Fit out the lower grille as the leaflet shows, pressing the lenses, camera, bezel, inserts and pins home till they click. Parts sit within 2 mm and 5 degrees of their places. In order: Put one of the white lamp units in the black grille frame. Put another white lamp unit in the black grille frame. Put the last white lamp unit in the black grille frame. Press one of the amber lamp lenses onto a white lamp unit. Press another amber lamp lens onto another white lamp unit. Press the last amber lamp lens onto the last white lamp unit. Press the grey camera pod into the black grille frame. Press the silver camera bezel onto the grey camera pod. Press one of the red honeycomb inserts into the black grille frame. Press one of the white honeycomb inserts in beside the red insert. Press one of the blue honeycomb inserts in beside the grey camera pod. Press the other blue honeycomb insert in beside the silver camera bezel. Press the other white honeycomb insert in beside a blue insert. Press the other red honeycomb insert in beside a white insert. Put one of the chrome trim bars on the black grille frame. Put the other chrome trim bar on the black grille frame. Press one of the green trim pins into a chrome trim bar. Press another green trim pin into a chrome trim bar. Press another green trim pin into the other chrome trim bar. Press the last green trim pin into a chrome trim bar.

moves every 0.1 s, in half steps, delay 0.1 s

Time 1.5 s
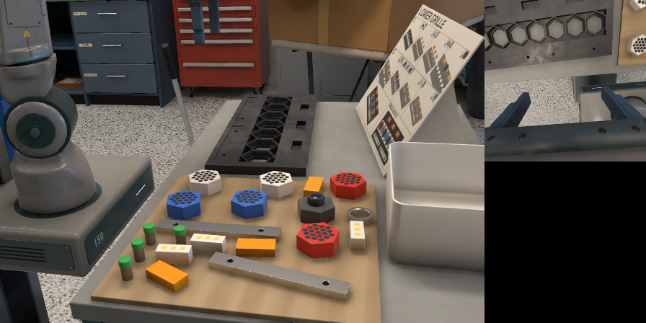C524 R479551530500600500479500402110e407480480

hold
R501506484
R501514459
R502524433
R500532413500500500460
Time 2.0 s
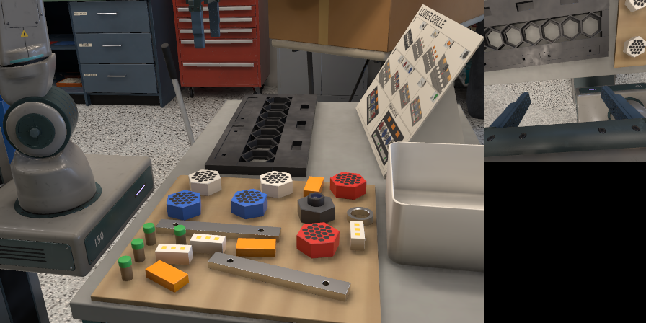C524 R479553524500600500479500402110e406480480

R503536402500500500460
R502536398500500500460
R502538396500500500460
R502538396500502500489
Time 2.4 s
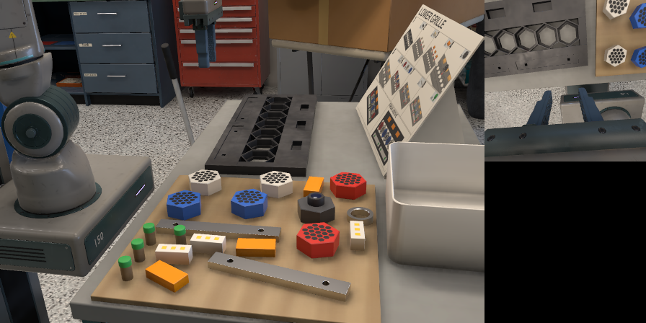C524 R480560506500600500479500402040e399480478

R504538398
R504538398
R502538398
R502536398498500500500
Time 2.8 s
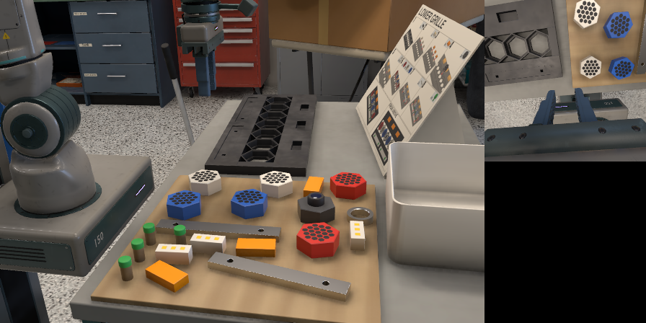C524 R481568485500600501479501402029e398480477

R502536398
R502538398
R502538396
R502538398
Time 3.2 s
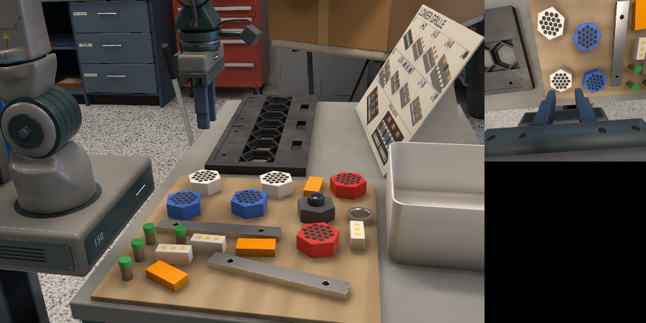C524 R481577460500600501479500402029e403480476

R504538398
R504538398
R502538398
R502538398
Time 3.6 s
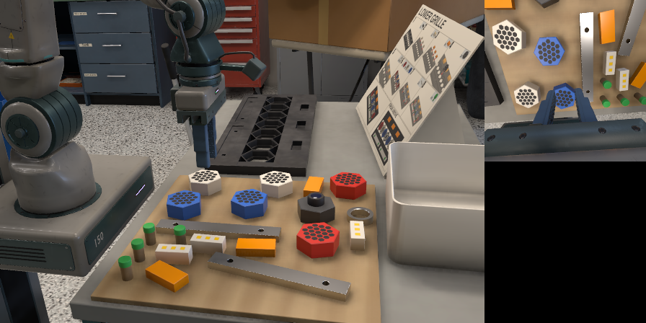C524 R482585439500600501479501402029e413480472

R503538402
R504540408498502500500
R502540431
R501540459
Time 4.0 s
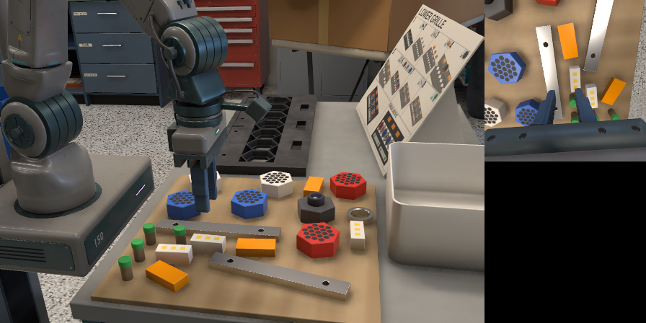C524 R483593419499600501478500402029e426483464

R499528484
hold
hold
hold
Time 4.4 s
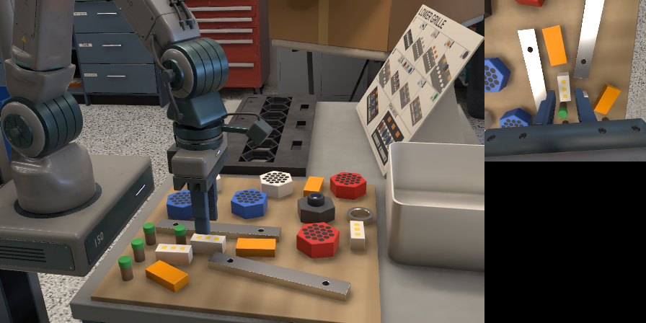C524 R483598415500600500478500402029e432485461

R500502500
R500514500500500498500
R500528502
R498534502
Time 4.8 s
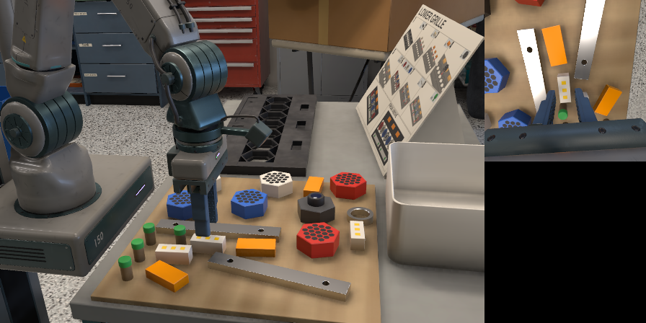C524 R483600415500600500478500402029e432485461

R500532502502498498500
R500520500
R500508500500500500500
R500500500
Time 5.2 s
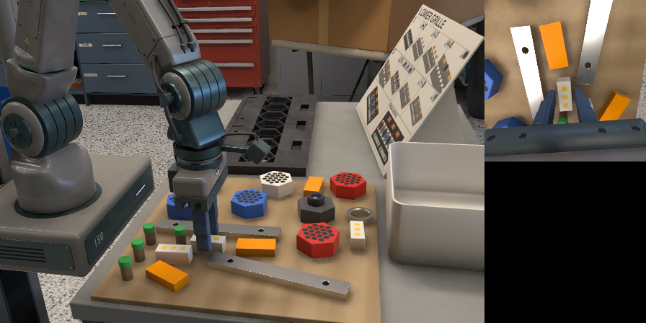C524 R483606416501600501479501402029e435487458

hold
hold
R500500500500500500471
hold
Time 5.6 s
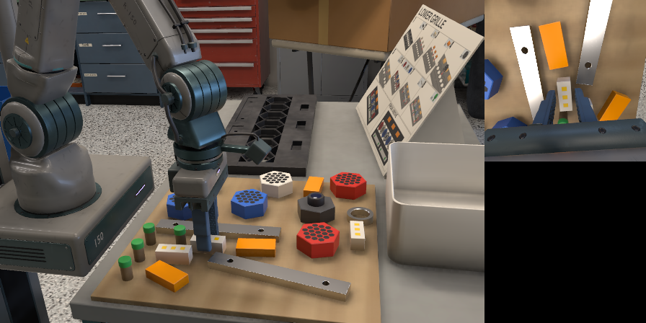C524 R483606416501600501478501402028e435487458

hold
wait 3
R500472500
R503446508500498500500
R513440538500488500500
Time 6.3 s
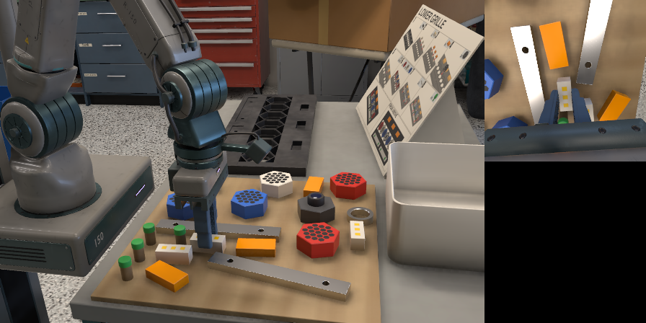C524 R483604416501600501478501402019e434486459

R526452575500478500500
R534472598500472500500
R535488605500470500500
R538498607502468500500
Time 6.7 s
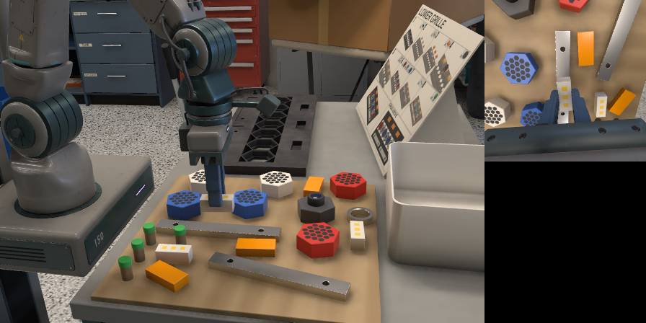C524 R487594429501600500492500400019e426483466

R538500609502468500500
R538500609500470500500
R538500607500470500500
R538500607502468500500
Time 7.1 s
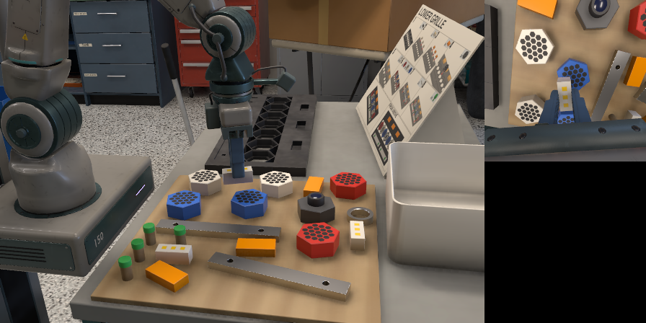C524 R495593452501600500514500401019e426483471

R538500607502468500500
R538500607500468500500
R538500607500468500500
R538500607500470500500
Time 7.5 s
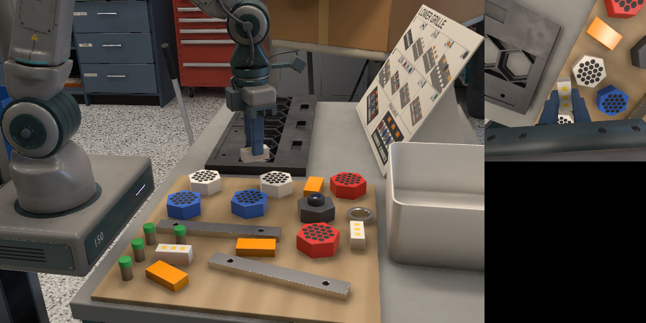C524 R503593474501600500537500407019e431484475

R538500607500470500500
R538500609500468500500
R538500609502468500500
R538500607502468500500
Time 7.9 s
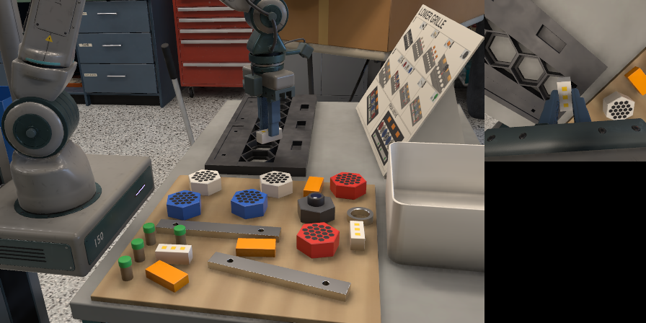C524 R510593497500600500557500418019e439487480

R537502605500470500500
R536502607500470498500
R536500609500468498500
R538500607500468500500
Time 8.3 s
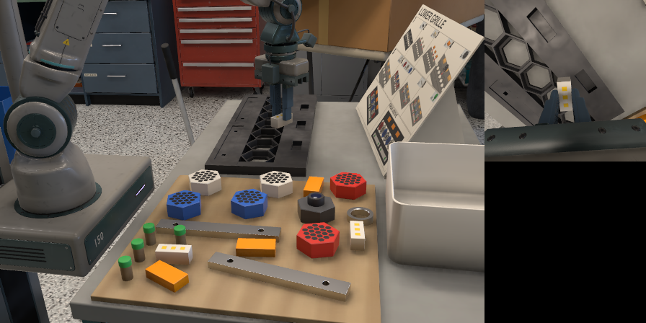C524 R518593520500600500574500433019e449492487

R538500607500470500500
R537502605500470500500
R536500607500468500500
R538502607500468500500
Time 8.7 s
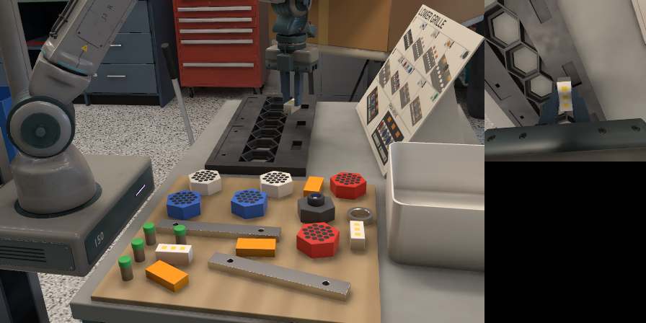C524 R525593543500600500588500452019e460500496

R536502607502468500500
R535512601502470498500
R531522590500472498500
R521532561500480500500
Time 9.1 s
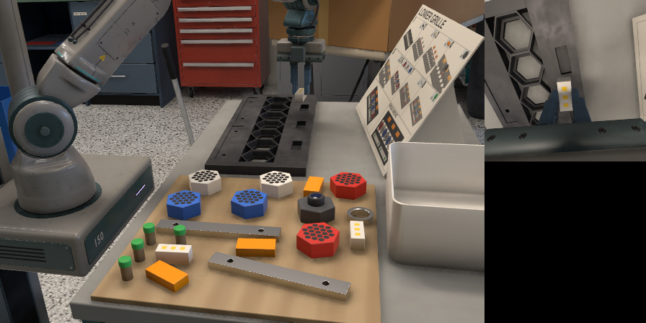C524 R533594565500600500596500473019e470514509

R509534529500490500500
R503522506502496498500
R500508500
hold
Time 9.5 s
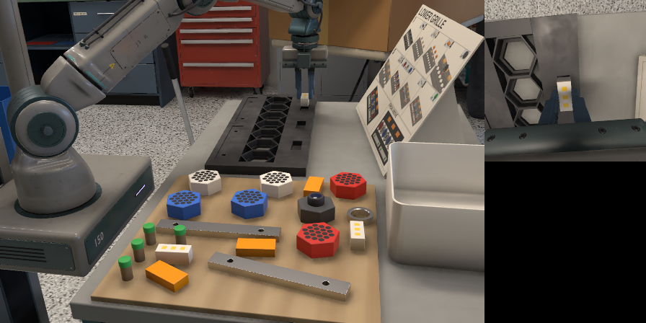C524 R536600574500600500599500483019e473523515

hold
R500500500
hold
R500502498
R498506498502500502500
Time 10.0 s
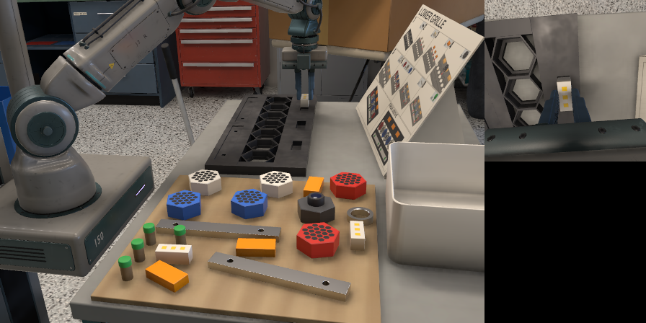C524 R536601574500600500599500483019e473522515

R498514498
R500520498
R500522498
R500522500
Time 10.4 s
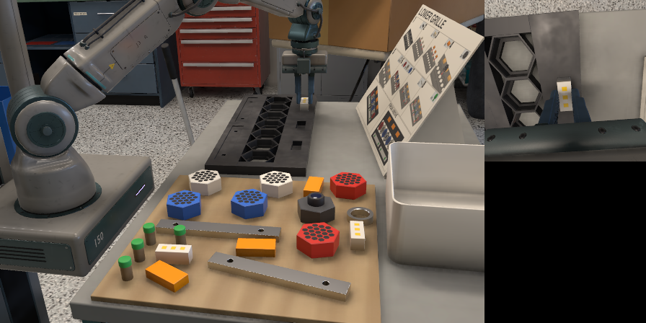C524 R536604573500600501599500483019e474523514

hold
R500506500
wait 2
R500506500500500500511
hold
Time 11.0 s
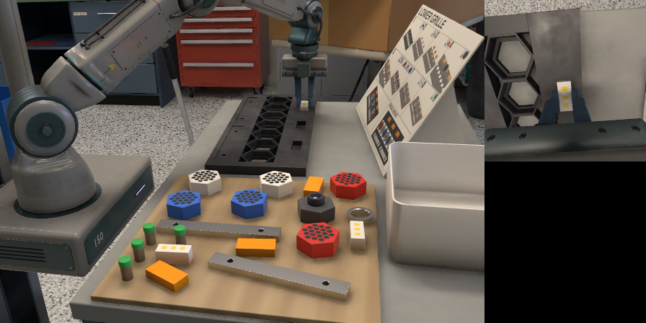C524 R536605574500600501599500483019e474524515

hold
hold
R497488494
R496464487
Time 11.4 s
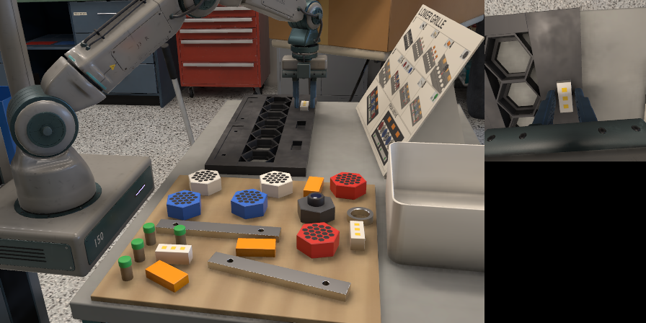C524 R536606574500600501599500483030e475524515

R486452466
R474458434
R463472409500500500531
R459484398
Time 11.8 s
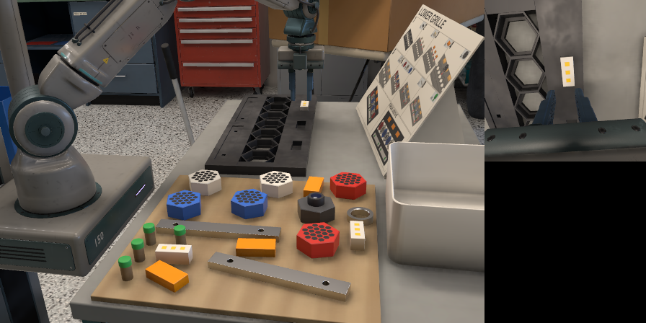C524 R532598564500600501599500483032e471515508

R459494398
R459498398
R459498398
R457496398
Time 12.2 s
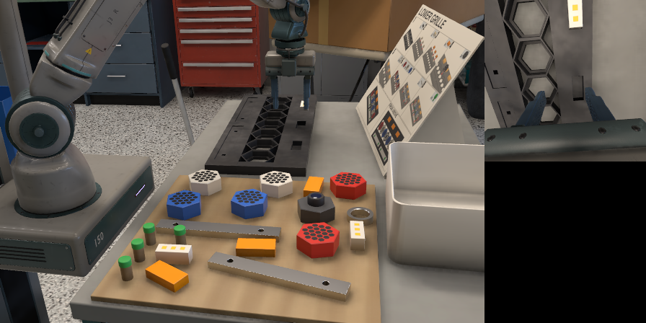C524 R523597542500600501599500483061e462501494

R457496400
R459498398
R459498398498498500500
R459498398
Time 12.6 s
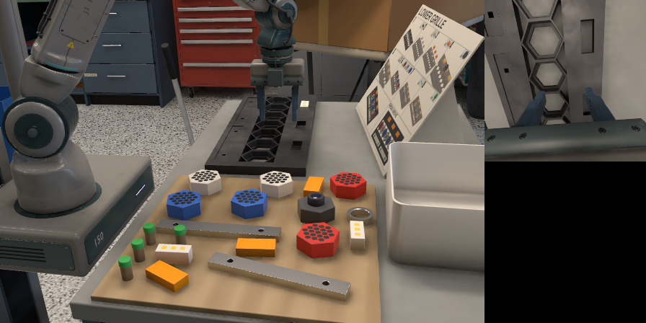C524 R515596520500600501599500483061e451493484

R457496400
R459498400500500502500
R459498400
R459498398
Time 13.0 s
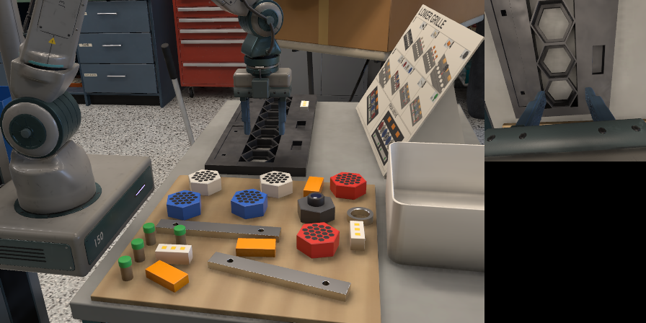C524 R506596499500600501599500484061e440487476

R457496398
R457498398
R459498398
R459498400
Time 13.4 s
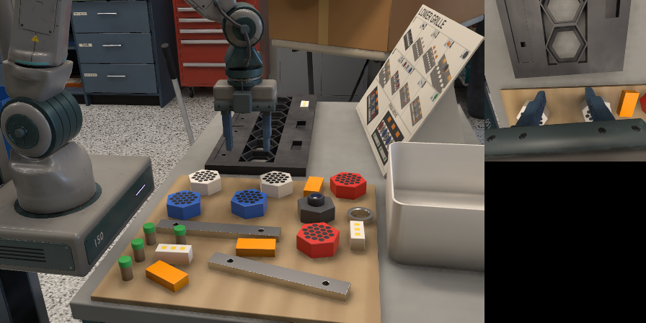C524 R497596477500600501599500484061e429483472

R459498400
R458498400498498500500
R457498398
R459498398
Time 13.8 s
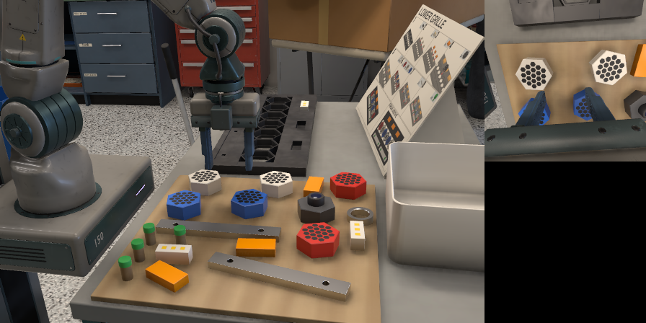C524 R489595456500600500599500485061e422482470

R459498398
R457498398
R457498398
R459498400
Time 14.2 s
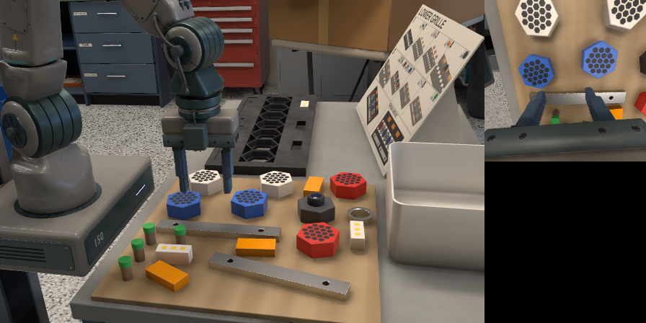C524 R480595434500600500599500485061e420482467

R460502402
R461506406
R470514424
R482522455
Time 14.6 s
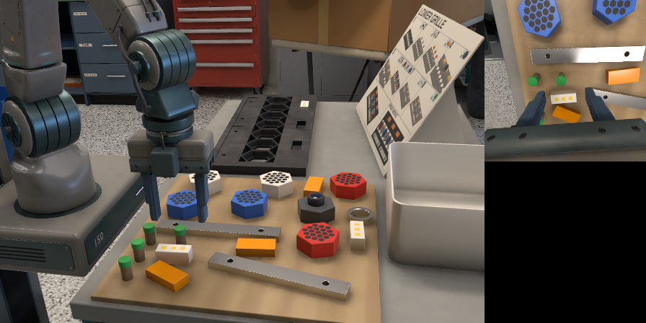C524 R472595414500600501599500485061e421483461

R492522479
R497512492
hold
hold
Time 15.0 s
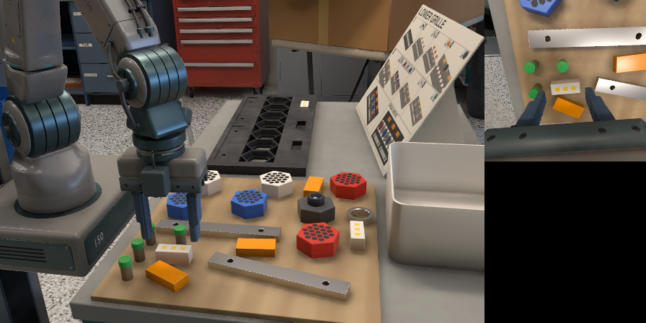C524 R470599409500600500599500485061e423484457

hold
hold
R500512502500498500500
R500526502
R500532500
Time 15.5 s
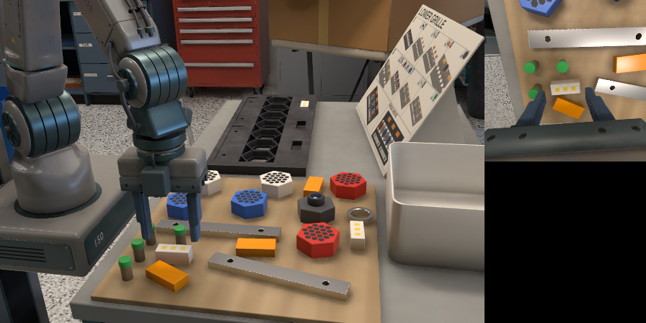C524 R471600410500600500599500486061e423484457

R498528500
R498516500
R500506500
hold
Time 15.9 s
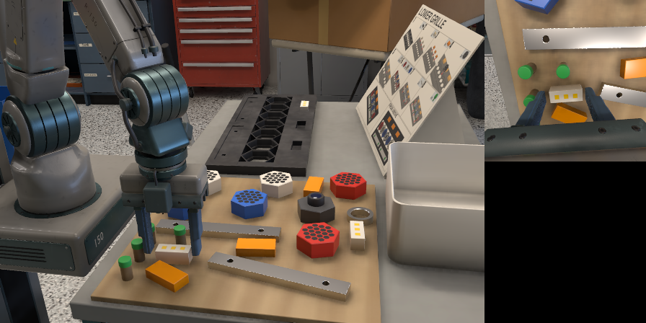C524 R470605410500600500599500486061e426485454

R500500500500500500460
R500502500500500500460
R500502500500500500460
R500502500500500500490
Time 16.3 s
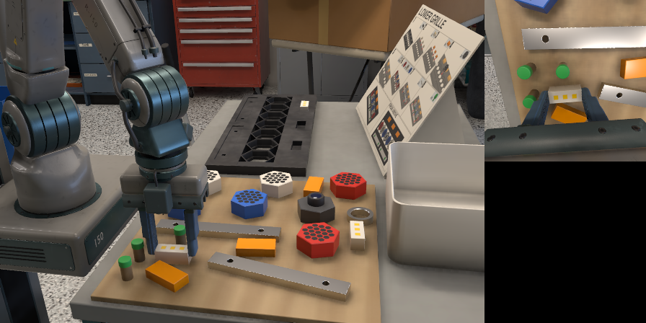C524 R470606410500600500599500486049e426485454

R500502500500500500490
R500502500500500500490
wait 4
R500472502
R503446508500502500500
R517436536500514500500
R533448569500526500500
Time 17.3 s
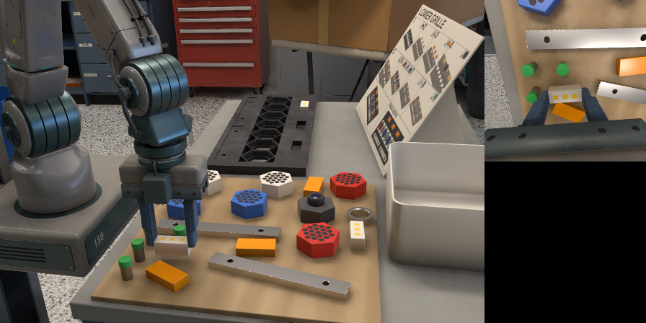C524 R471600410500600500599500486049e423484457

R543468592500532500500
R547486603502534500500
R549498605502536500500
R549500605502536500500
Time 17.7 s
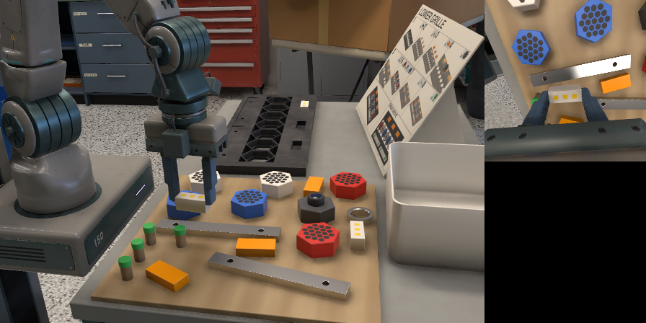C524 R479593428500600500594500465049e419482466

R547500605500536500500
R549500603500538500500
R549500605502538500500
R549500605502536500500
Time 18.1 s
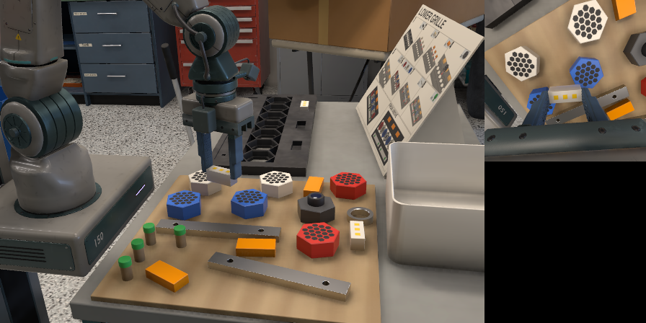C524 R489593450500600499581500441049e421482470

R549500605502536500500
R549502603500536500500
R549500603500536500500
R547500605500536500500
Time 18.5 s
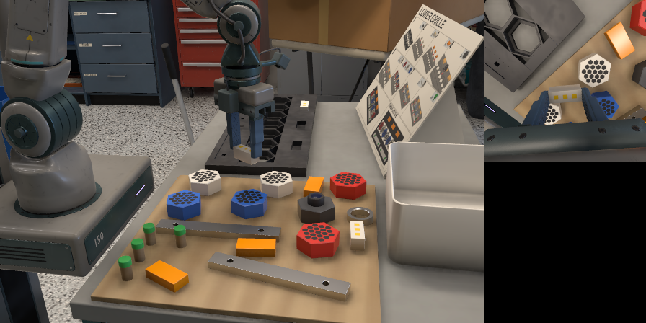C524 R499593472500600500563500422049e427483472

R547500605502538500500
R549500605502538500500
R549500603500536498500
R547500603500536498500
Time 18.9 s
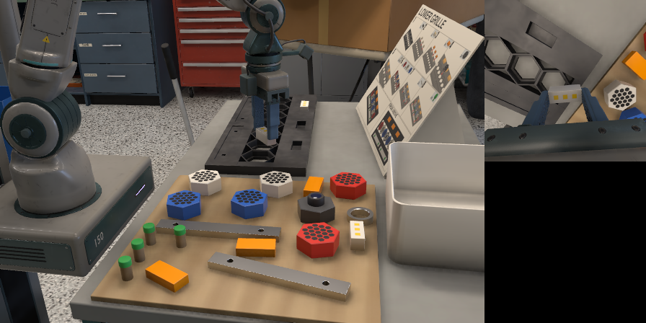C524 R509593495500600500540500408049e438486476

R548500605500536500500
R549500605500536500500
R549502605500536500500
R547502603502536498500
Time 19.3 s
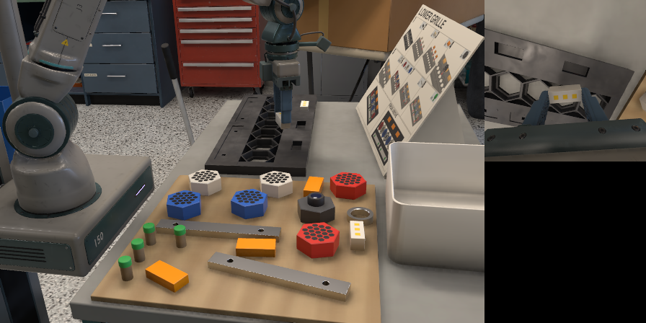C524 R519593517500600499515500401049e449492485

R546510597502536498500
R540522588500532498500
R527534558500524500500
R513536528502514500500
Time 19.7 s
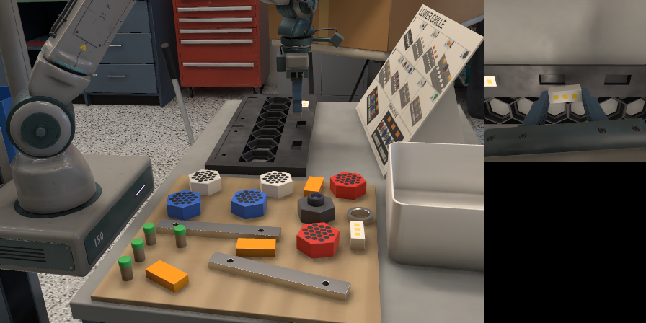C524 R528595538500600499489499401049e460500496

R505522505
R500508500
hold
hold
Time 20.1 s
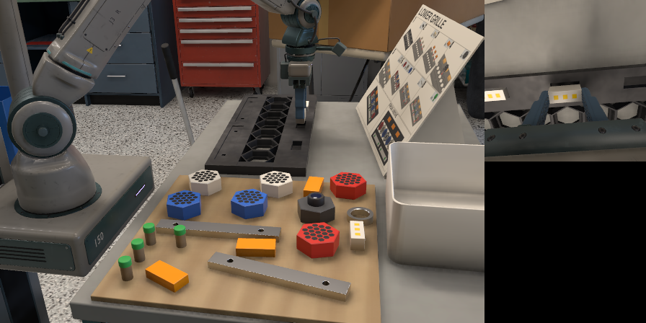C524 R530600541500600500483500401049e463504499

R500506500500500498500
R500512500
R500518498
R500520498
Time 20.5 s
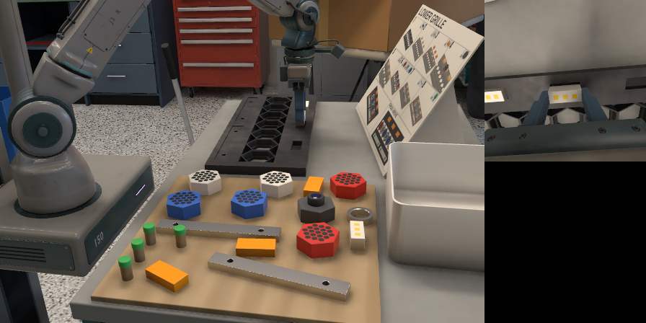C524 R530602541501600500483500401049e463504499

R500520500
R500520500
R500514500
hold
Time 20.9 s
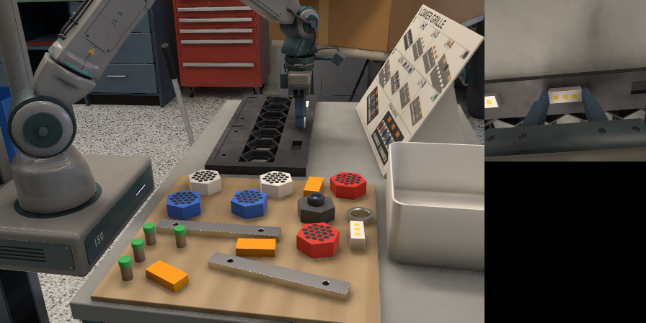C524 R530606541501600500483500401049e464505500

hold
R500504500502500500510
hold
R500504500500500500500
hold
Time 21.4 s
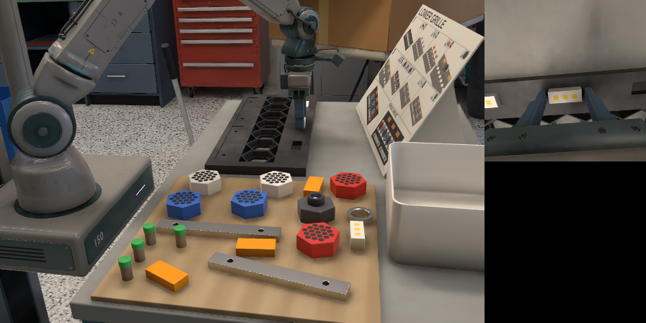C524 R530606541501600501483501401059e464505500

R499484496
R500460488
R501446463500500498500
R505450428
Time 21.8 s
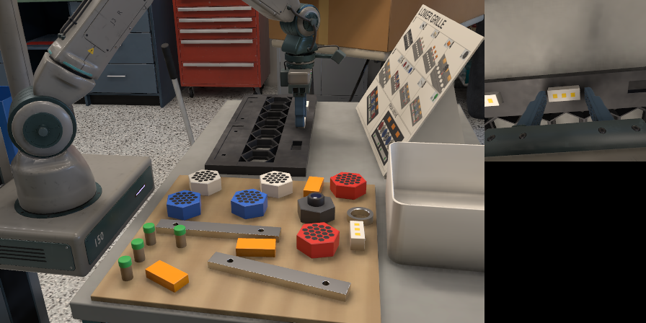C524 R530603540501600500483501401059e463504499

R506468399499500496504
R508484387
R506494385499500496500
R508500385
